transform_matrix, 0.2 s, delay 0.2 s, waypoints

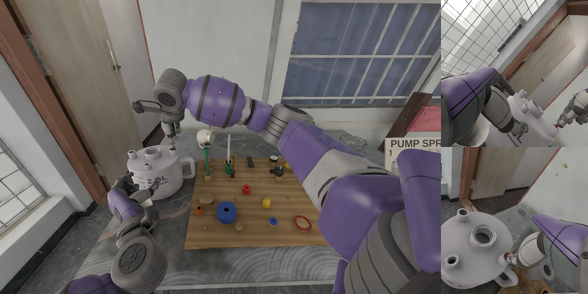R 620 -297 182, -1 2 -100, 90 -43 -2, 0, tips 15 37 125, 16 54 126, 6 44 66, -10 41 59. L 560 -159 148, 61 -78 -13, -79 -59 -19, 41, tips 15 -8 125, 15 -86 126, 6 -44 75, -10 -40 66. Base. Head -48 31. Camera 182 -67 443, 58 -64 -51, -74 -67 0
right matrix: 0.434 0.901 -0.010 0.620 0.901 -0.434 0.022 -0.297 0.016 -0.018 -1.000 0.182; gripper: 0.000; thumb: 0.015 0.037 0.125; index: 0.016 0.054 0.126; middle: 0.006 0.044 0.066; ring: -0.010 0.041 0.059
left matrix: -0.069 -0.788 0.612 0.560 -0.221 -0.586 -0.779 -0.159 0.973 -0.189 -0.133 0.148; gripper: 0.041; thumb: 0.015 -0.008 0.125; index: 0.015 -0.086 0.126; middle: 0.006 -0.044 0.075; ring: -0.010 -0.040 0.066
base: 0.000 0.000 0.000
head: -0.838 0.535

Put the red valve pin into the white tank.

right matrix: 0.434 0.901 0.004 0.620 0.901 -0.434 0.022 -0.297 0.021 -0.006 -1.000 0.180; thumb: 0.016 0.044 0.123; index: 0.017 0.048 0.124
left matrix: -0.074 -0.788 0.612 0.560 -0.226 -0.584 -0.779 -0.159 0.971 -0.196 -0.135 0.148; index: 0.016 -0.085 0.125; middle: 0.006 -0.044 0.074
base: 0.000 0.000 0.001
head: -0.836 0.535
